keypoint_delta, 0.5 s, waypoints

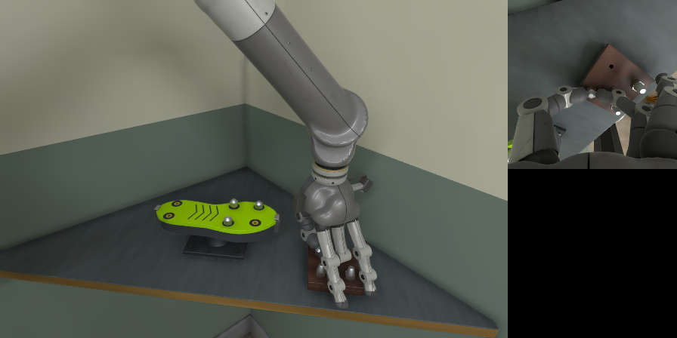R 127 437 464, 0 100 0, 38 0 -92, 12, tips 0 -21 157, 30 112 167, 0 15 160, -30 111 168. Base. Camera 461, -1 47 88, 100 1 0

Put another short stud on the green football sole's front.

R500479500505501489495501511t500501499i500499500m500497499r500505496 B500500500
